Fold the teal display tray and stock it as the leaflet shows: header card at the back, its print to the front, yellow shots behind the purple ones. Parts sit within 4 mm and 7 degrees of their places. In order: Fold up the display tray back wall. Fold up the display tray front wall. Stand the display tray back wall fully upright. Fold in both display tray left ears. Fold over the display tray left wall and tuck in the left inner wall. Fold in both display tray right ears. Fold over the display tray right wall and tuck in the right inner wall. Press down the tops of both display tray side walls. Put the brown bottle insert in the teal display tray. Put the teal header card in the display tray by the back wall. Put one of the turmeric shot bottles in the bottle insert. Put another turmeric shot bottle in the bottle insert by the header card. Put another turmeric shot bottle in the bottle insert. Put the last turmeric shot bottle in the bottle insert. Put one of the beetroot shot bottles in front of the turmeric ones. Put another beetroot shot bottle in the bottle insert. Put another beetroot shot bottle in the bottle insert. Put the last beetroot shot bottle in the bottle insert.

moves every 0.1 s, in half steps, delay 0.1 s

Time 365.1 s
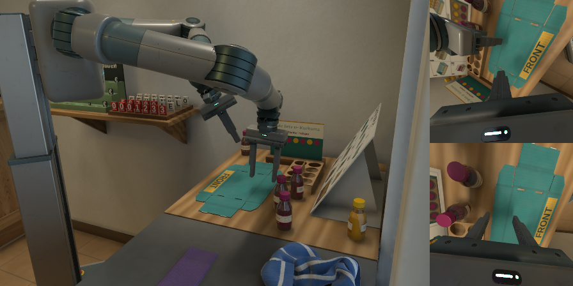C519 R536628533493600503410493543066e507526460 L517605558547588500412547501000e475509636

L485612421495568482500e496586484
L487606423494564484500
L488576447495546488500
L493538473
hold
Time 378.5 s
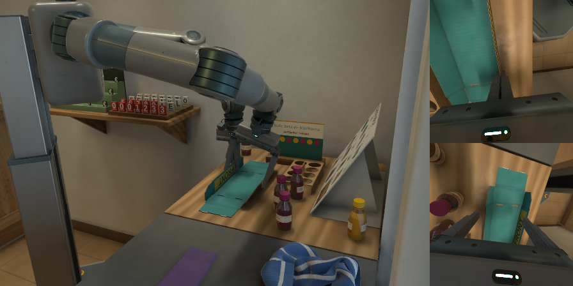C519 R519623522475596513413472542128e500526444 L514638573500600501410500543002e475522631

R481524509
R466500515
R457486521
R449482525 L496514501
R447486526498500499500
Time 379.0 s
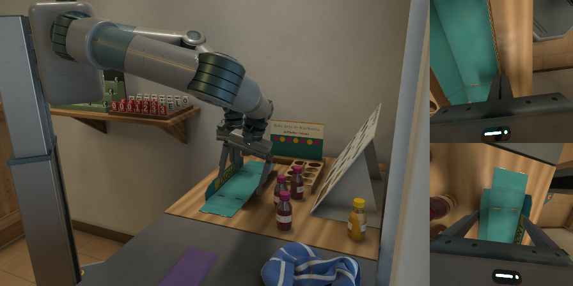C519 R514628523477597512413474542128e499529444 L514638573501600501410500543002e475521630

R456498523493500490500e509496513
R468510516488500478500e512500522
R480524511483498466500e516506532
R490534507483498464500e515516535
R499544504487498471500
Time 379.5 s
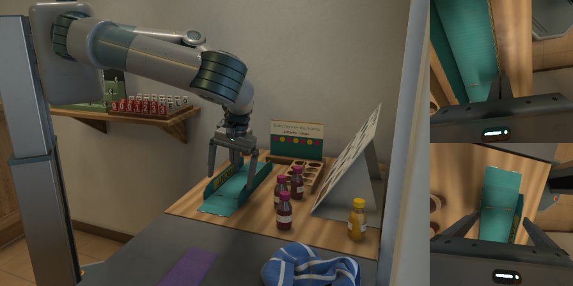C519 R506628527488599505411487544128e501528446 L514638574500600501411500545002e475521630

R506552500
R507548498
R505536497
R502520499
hold
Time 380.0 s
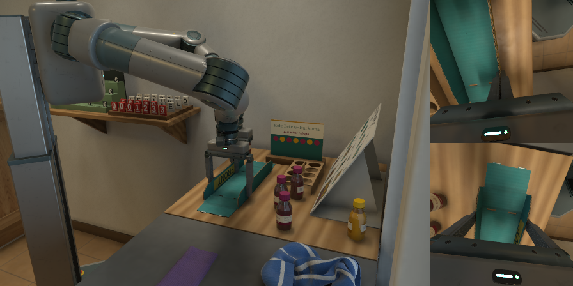C519 R507637526501600500410501543128e502533450 L514638574500600501410500544002e475521631

hold
R498500501500500500492
R498500501
hold
hold
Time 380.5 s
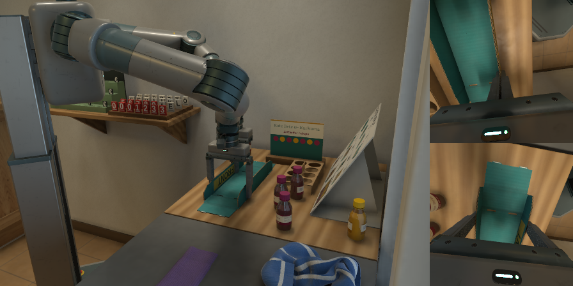C519 R507638526500600500410500543123e501533450 L514638574500600501410500544002e475522631

hold
R498504501500500500496
R498508501
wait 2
L496514501498498499514
hold
L498510499
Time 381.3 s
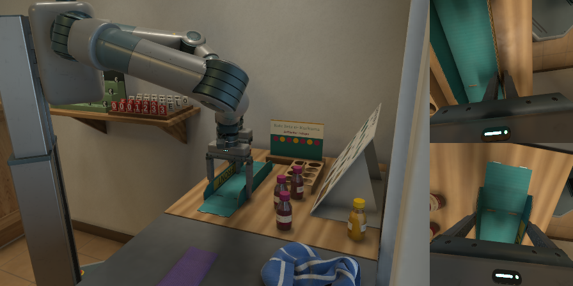C519 R507638526501600500410501544123e501533450 L514639573500600501410500544016e475522630

hold
L498500499
R498502501 L498462499
R496498501 L497420503
R488496505 L500394515e501424532
R477494506 L500398529498500499514e497426541
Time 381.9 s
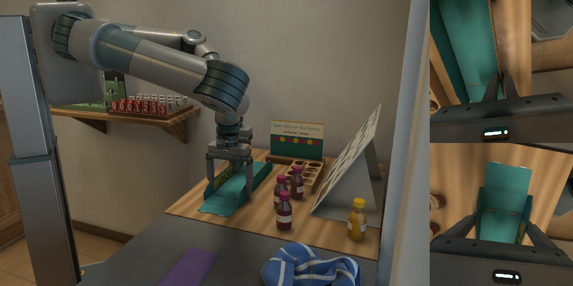C519 R507638526501600500410501544123e501533450 L514635573500600500410500544016e475519632

R466496511 L521430543496500493500
R463498512 L546462551493500488540
R468506511 L561488549492500483540
R474510509 L563502541492500483540
L543504525495500488540
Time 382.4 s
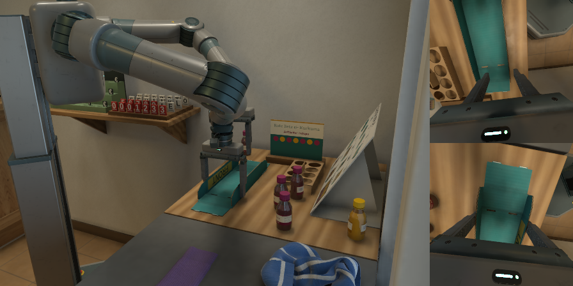C519 R502638528500600500410500543123e501535451 L520621581506600497410507543070e473509642

L521502512498500493529
L507500504499500498500
hold
hold
hold
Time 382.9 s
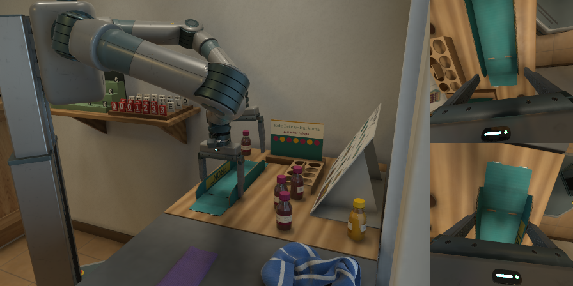C519 R501638529501600500410501544123e501535452 L526622584511599495411512543128e472511644

L499520502500502500500e503514488
L504538501500504500500
L509540496
L516524494
L515512492500500500500
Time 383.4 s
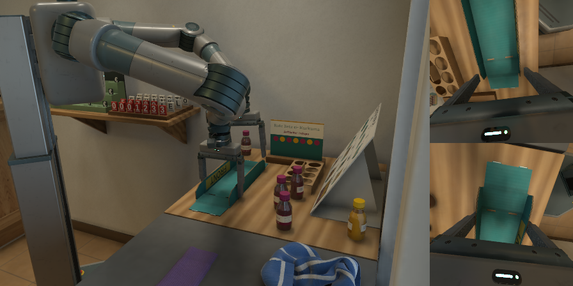C519 R501638529501600500410501544123e501535452 L527627584510599495411512545128e473514643

L512506493501500502500
L507514498507500512500
L500524500511500520500
L491534502510500517500
L487536501
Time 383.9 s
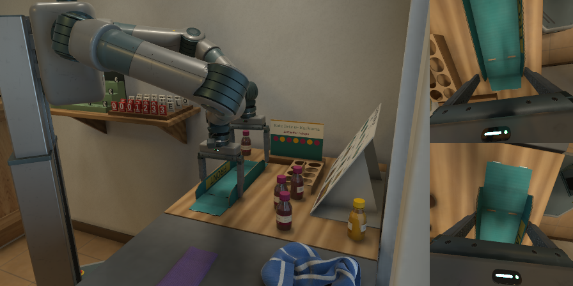C519 R501638529501600500410501544123e501536452 L530631583503600499411503545128e474519636

L487526502
hold
hold
L498500501500500500460
L498500499500500500460
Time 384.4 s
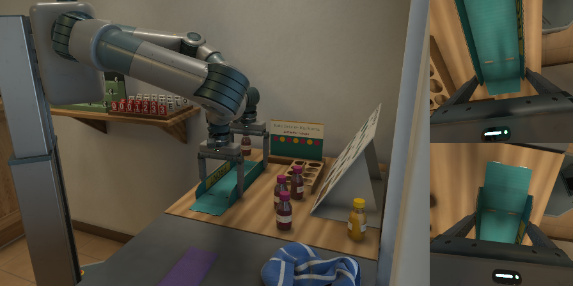C519 R501638529501600500410501544123e501536452 L528635583500600500411500545128e474523633

L498500499500500500460
L498498501500500500490
L496500501500500500490
L498500501500500500490
L496500501500500500490
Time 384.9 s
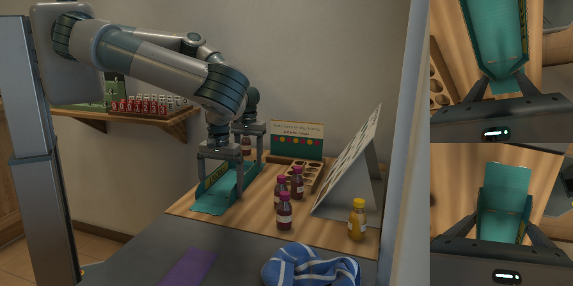C519 R500638529501600500409501542122e501536452 L528635583501600500411501545074e474523633

L496500501499500502484
hold
hold
L492498498
L481498474
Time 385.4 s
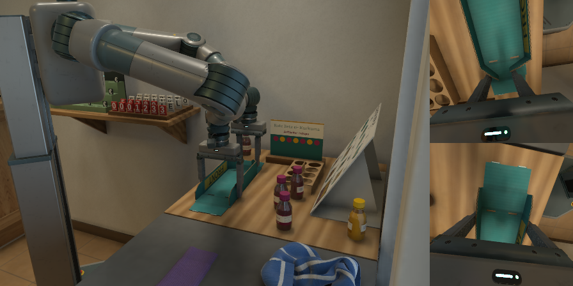C519 R500638529500600500409501541123e501536452 L528635583500600500411500545058e474523633

L468498445e507496467
L459498426
L459498424
L467498441
L479498463500500500522
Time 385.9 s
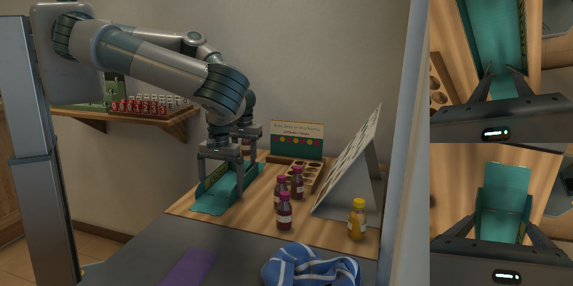C519 R500638529500600500410501544123e501536452 L523635573500600500411500545058e475522628

hold
L495498494
hold
L496498499498500499490
L498498499498502499490
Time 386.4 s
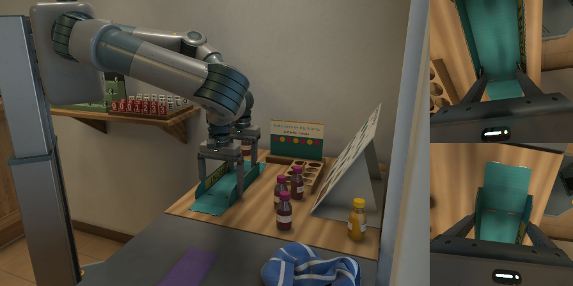C519 R500638529500600500410500544123e501536452 L521635569500600500411500545077e476522626

L498498501500500500490
L498498501500500500490
L498498501500500500490
hold
hold
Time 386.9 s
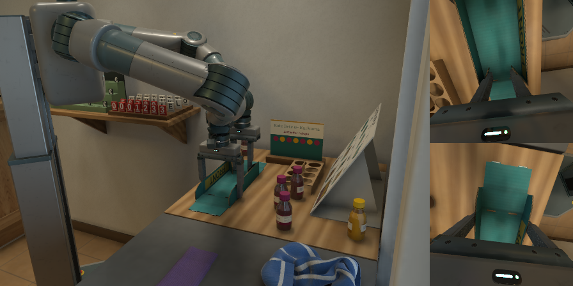C519 R500638529500600500410500544123e501536452 L521635569500600500411500545049e476522626

hold
L500498506
L515498535
L534498570
L548496599e489508547
L553496611e489508545
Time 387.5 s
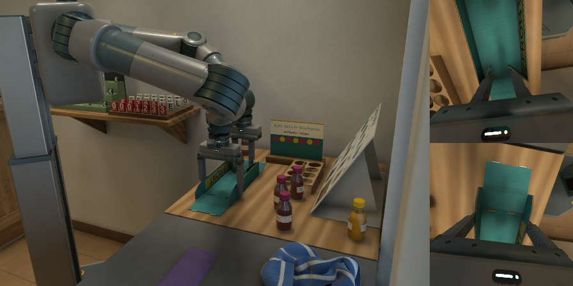C519 R500638529500600500410500543123e501536452 L523635574500600500411500545049e475523629

L550496608
L544500594500500500540
L533506568501500498540
L520512545501500498540
L510520524501500498539
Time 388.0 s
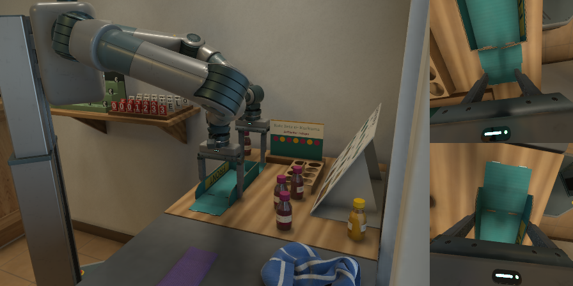C519 R500638529500600500410500543123e501536452 L533635594500600500411500545089e473525637

L501528511
L499526504
L498518499
hold
hold
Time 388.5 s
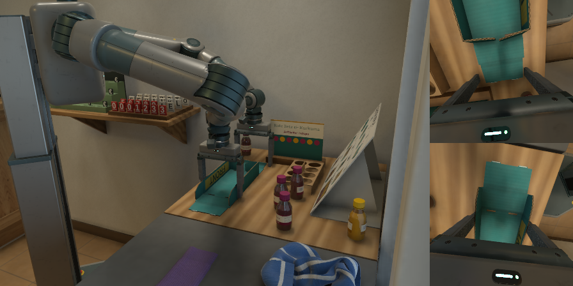C519 R500639529500600500410500543123e501536452 L535640597500600500411500545128e472529636

hold
R498502499 L498504501500500500482
hold
hold
hold
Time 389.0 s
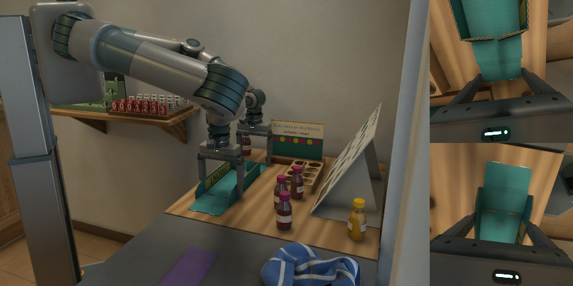C519 R500639529501600500411501545123e501536452 L535640597500600500411500545112e473529636

hold
L496504501500500500497
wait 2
L496494501
L494482498
L495468496
L493456494e505468506
L491450489e505462506
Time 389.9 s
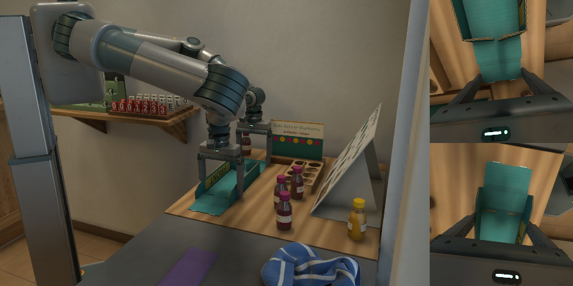C519 R500639529501600500410501544123e501536451 L535637597500600500411500545112e473528637

L488448484e505460504
L486444475
L484442470
L480444461
L477448456
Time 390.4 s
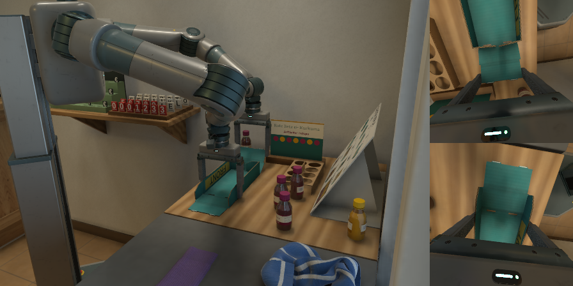C519 R500639529501600500410501544123e501536451 L533627593500600501411500545112e474518638

L474456453
L473464455
L479474465
L486484477498500499516
R498502501499498502500
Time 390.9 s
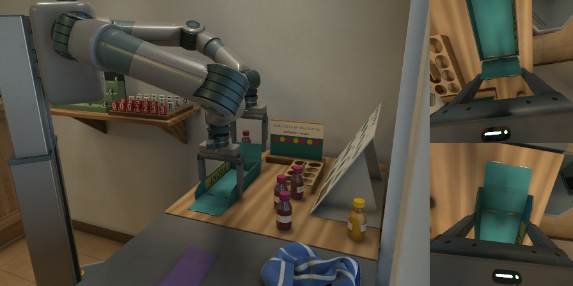C519 R500639529501600500410501544123e501536451 L528619584500600501411500545112e475512637

hold
hold
L498498501500494500500
L498498501500454500500e502498492
L498498501500410500500e503492488
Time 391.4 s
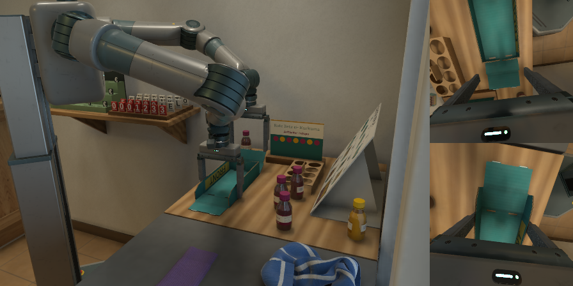C519 R500639529500600499410501544123e501536452 L528619583500600500410500543128e475511637

L498498501500376500500
L498498501500362500462e504488485
L498498501498356499500
L500496508498360499460e505488489
L511492547500384500460e495492517
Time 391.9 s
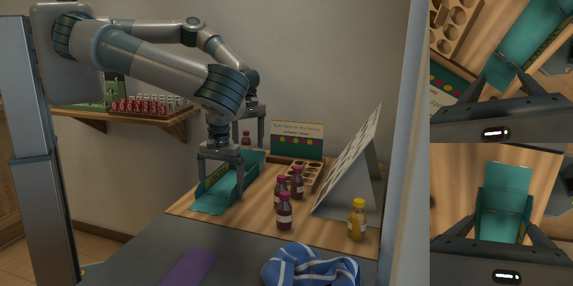C519 R500639529501600499410501544123e501536452 L528619583500600500410500457080e475508635

L523488588500414500460e491492537
L532496620500436500462e484506556
L531504623498450499500e483516558
L522508592500466500500e486520540
L509506548500482500500e495518517
